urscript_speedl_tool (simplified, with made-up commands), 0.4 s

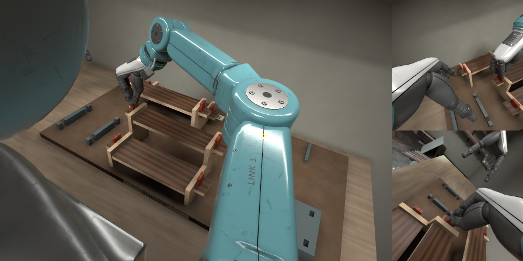R -140 382 552, -1 100 0, -88 -1 47, 0, tips 14 44 123, 21 49 125, 3 45 122. L -300 310 597, 41 89 -22, -46 -1 -89, 67, tips 15 9 124, 15 -102 125, 6 -43 74. Camera 547, 5 65 76, 100 -8 0

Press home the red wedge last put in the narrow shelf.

right: speedl(in_tool([0.095, 0.001, -0.020, 0.00, 0.00, 0.00]), a=5)
right: rq_move(255)
right: set_thumb([-0.006, -0.026, 0.021])
right: set_index([0.003, 0.019, 0.013])
right: set_middle([-0.001, 0.007, 0.005])
left: speedl(in_tool([0.000, 0.000, 0.000, 0.00, 0.00, 0.00]), a=5)
left: rq_move(78)
left: set_thumb([0.000, 0.000, 0.000])
left: set_index([0.000, 0.000, 0.000])
left: set_middle([0.000, 0.000, 0.000])
